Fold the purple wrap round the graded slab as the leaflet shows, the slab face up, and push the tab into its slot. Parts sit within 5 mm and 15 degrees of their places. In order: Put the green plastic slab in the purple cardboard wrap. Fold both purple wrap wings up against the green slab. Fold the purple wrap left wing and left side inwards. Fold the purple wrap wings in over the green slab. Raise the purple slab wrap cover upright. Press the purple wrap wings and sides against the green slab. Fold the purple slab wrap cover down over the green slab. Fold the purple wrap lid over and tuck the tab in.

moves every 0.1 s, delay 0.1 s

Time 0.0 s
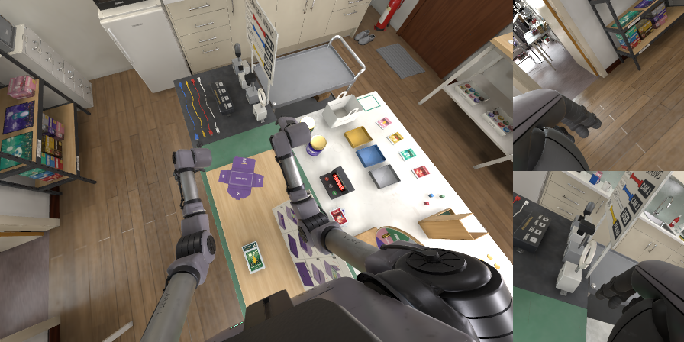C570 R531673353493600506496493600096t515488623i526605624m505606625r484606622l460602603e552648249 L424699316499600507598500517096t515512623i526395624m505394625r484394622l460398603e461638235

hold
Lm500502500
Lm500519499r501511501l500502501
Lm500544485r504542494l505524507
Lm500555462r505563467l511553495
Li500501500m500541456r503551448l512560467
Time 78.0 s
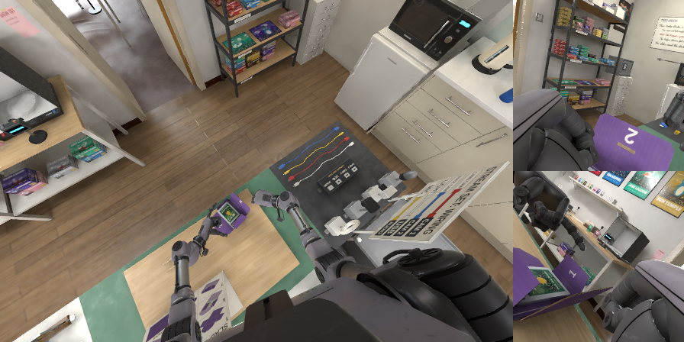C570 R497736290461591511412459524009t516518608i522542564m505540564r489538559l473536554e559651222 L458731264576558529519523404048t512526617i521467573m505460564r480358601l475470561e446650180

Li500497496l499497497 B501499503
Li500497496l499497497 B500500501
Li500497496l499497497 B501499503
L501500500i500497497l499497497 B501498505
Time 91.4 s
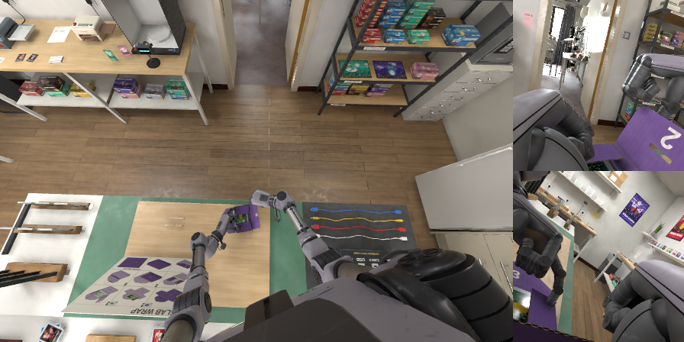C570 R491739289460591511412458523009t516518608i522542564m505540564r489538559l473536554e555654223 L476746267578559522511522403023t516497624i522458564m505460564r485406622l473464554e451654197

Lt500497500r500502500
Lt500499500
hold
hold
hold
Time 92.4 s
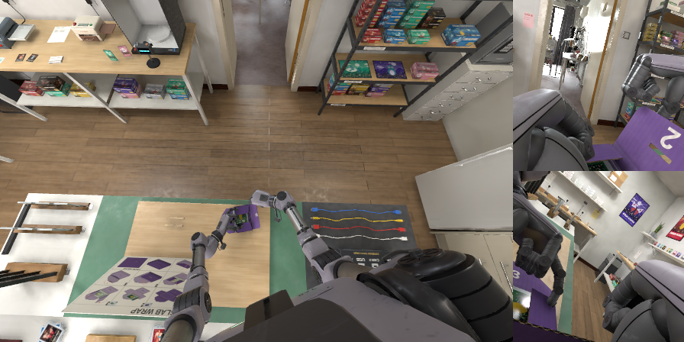C570 R491739289460591511412458523009t516518608i522542564m505540564r489538559l473536554e555654223 L476746267578559522510522403018t516492624i522458564m505460564r484400622l473464554e451654197

Lr499491498
Lr500500501
Lr501512504
Lr502519504
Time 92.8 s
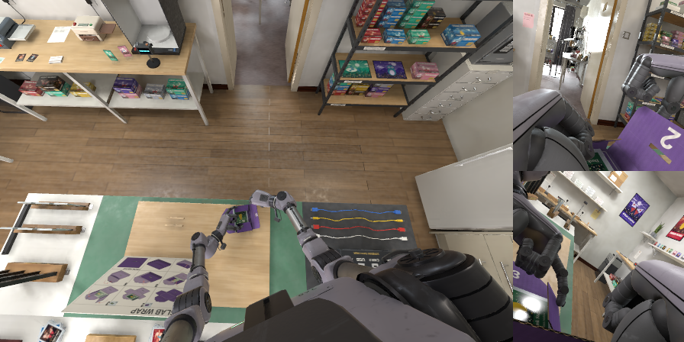C570 R491739289460591511412458523009t516518608i522542564m505540564r489538559l473536554e555654223 L476746267578559522510522403018t516492624i522458564m505460564r484391620l473464554e451654197

Lr502519503
Lr501516501
Lr501508499
Lr500496498
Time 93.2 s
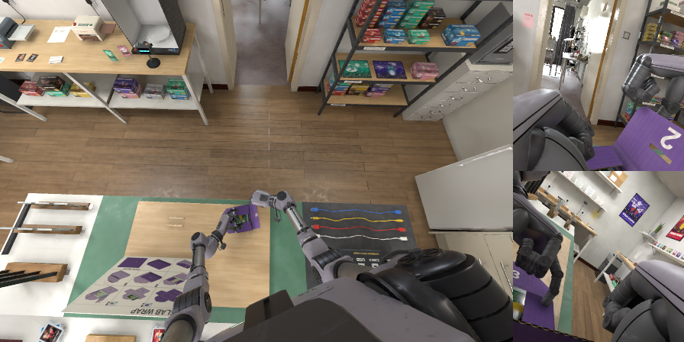C570 R491739289460591511412458523009t516518608i522542564m505540564r489538559l473536554e555654223 L476746267578559522510522403018t516492624i522458564m505460564r486413624l473464554e451654197

Lr499485497
Lr498481497
Lr498481496
Lr499486496
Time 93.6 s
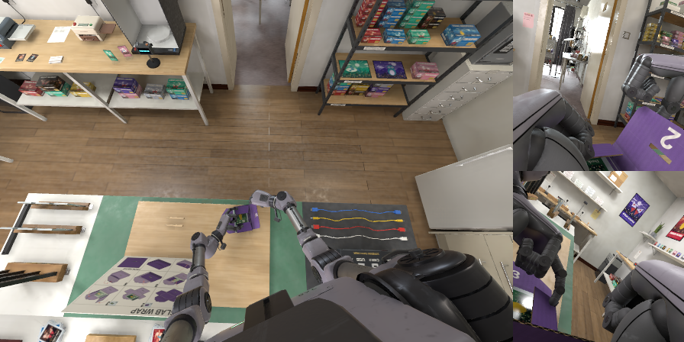C570 R491739289460591511412458523009t516518608i522542564m505540564r489538559l473536554e555654223 L476746267578559522510522403018t516492624i522458564m505460564r484397620l473464554e451654197

Lr499494499
Lr501507504
Lr501513505
Lr502519504
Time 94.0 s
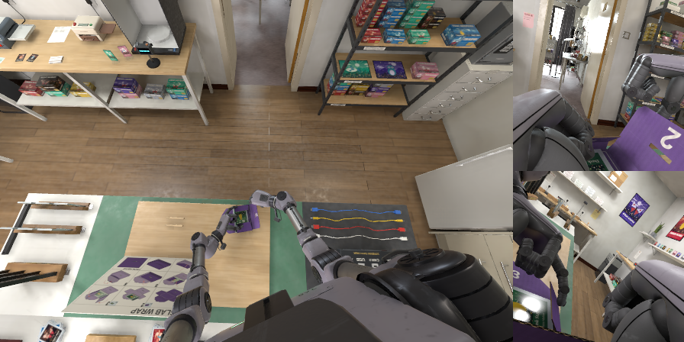C570 R491739289460591511412458523009t516518608i522542564m505540564r489538559l473536554e555654223 L476746267578559522510522403018t517492624i522458564m505460564r484391620l473464554e451654197

Lr502519503
Lr502518501
Lr501510500
Lr500498499
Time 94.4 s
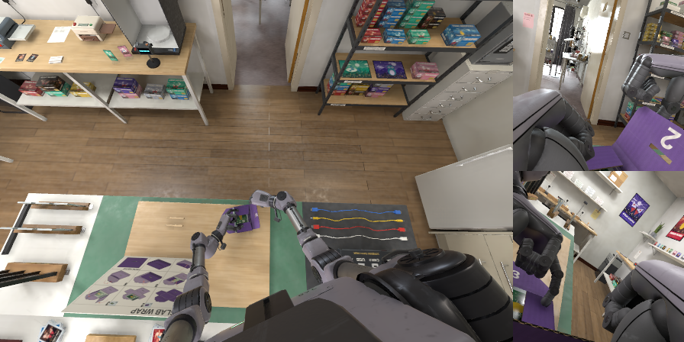C570 R491739289460591511412458523009t516518608i522542564m505540564r489538559l473536554e555654223 L476746267578559522510522403018t517492624i522458564m505460564r486413624l473464554e451654197

Lr498484498
Lr498481498
Lr498481496
Lr498482495
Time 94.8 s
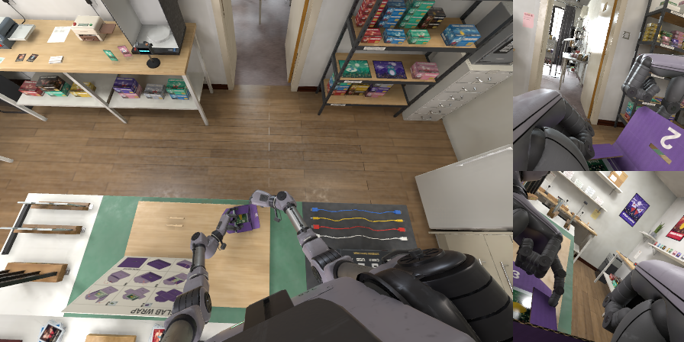C570 R491739289460591511412458523009t516518608i522542564m505540564r489538559l473536554e555654223 L476746267578559522510522403018t516492624i522458564m505460564r484398622l473464554e451654197

Lr499490497
Lr500504501
Lr501513504
Lr502519505
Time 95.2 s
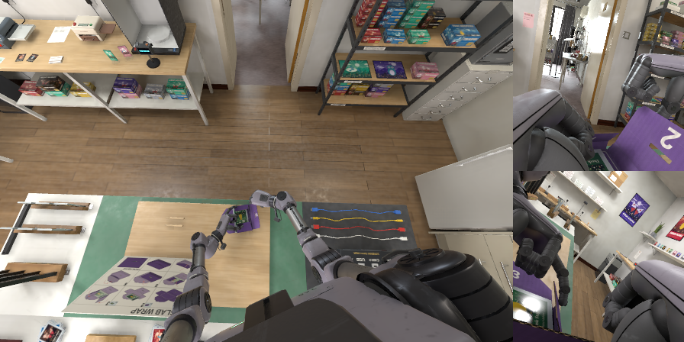C570 R491739289460591511412458523009t516518608i522542564m505540564r489538559l473536554e555654223 L476746267578559522510522403018t517492624i522458564m505460564r483389619l473464554e451654197

Lr502519503
Lr502519502
Lr501514500
Lr500503500
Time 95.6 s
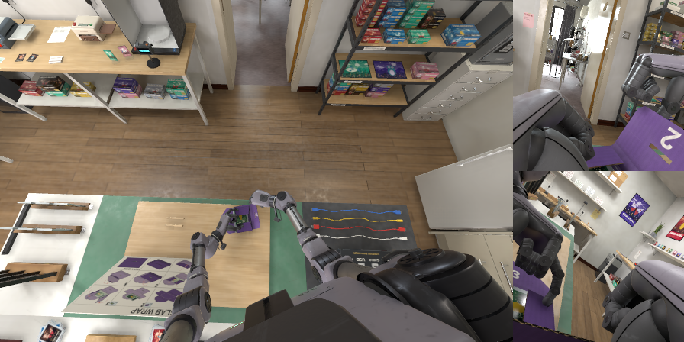C570 R491739289460591511412458523009t516518608i522542564m505540564r489538559l473536554e555654223 L476746267578559522510522403018t517492624i522458564m505460564r486412623l473464554e451654197

Lr499488499
Lr499485499
Lr499487499
Lr499488498
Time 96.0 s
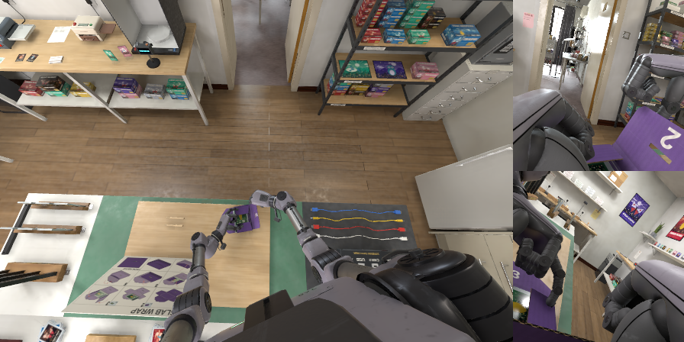C570 R491739289460591511412458523009t516518608i522542564m505540564r489538559l473536554e555654223 L476746267578559522510522403018t517492624i522458564m505460564r485402622l473464554e451654197

Lr499489498
Lr499491498
Lr500495500
Lr500500502
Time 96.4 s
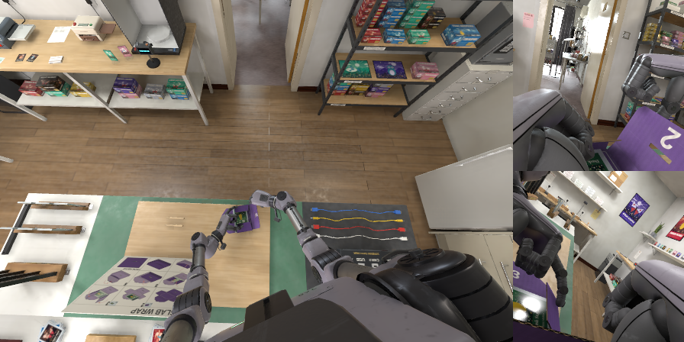C570 R491739289460591511412458523009t516518608i522542564m505540564r489538559l473536554e555654223 L476746267578559522510522403018t517492624i522458564m505460564r483389620l473464554e451654197

Lr500504503
Lr501507504
Lr501509503
Lr501508502
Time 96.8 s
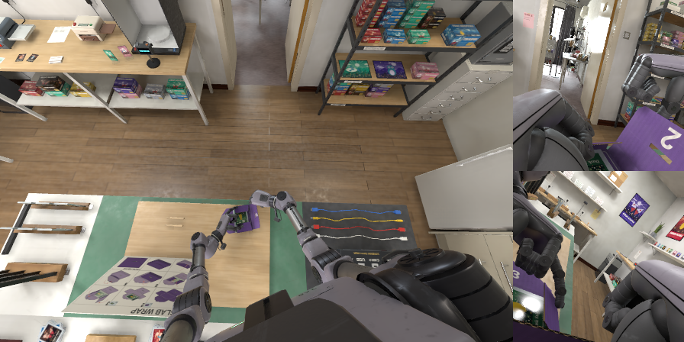C570 R491739289460591511412458523009t516518608i522542564m505540564r489538559l473536554e555654223 L476746267578559522511522403018t517492624i522458564m505460564r484392623l473464554e451654197

Lr500500498
Lr499493496
Lr499493495
Lr499490494
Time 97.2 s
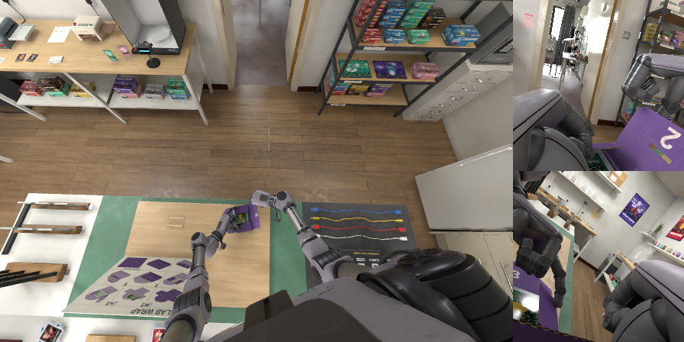C570 R491739289460591511412458523009t516518608i522542564m505540564r489538559l473536554e555654223 L476746267578559522510522403018t517492624i522458564m505460564r484392621l473464554e451654197

Lr499494497
Lr500500502
Lr501505504
Lr501508505
